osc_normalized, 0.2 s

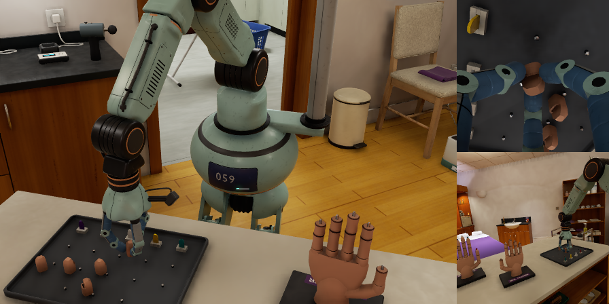R 504 -108 48, 1 1 -100, 97 -22 1, 15, tips 0 -16 146, 12 8 146, -14 8 146. Base. Camera 1192 267 684, -85 -21 -48, -25 97 1

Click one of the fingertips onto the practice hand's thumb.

[0.008, 0.123, 0.215, 0.000, -0.002, 0.053, 1.00, 0.000, 0.000, 0.000, 0.000, 0.000, 0.000, 0.000, 0.000, 0.000, 0.000, 0.000, 0.000]
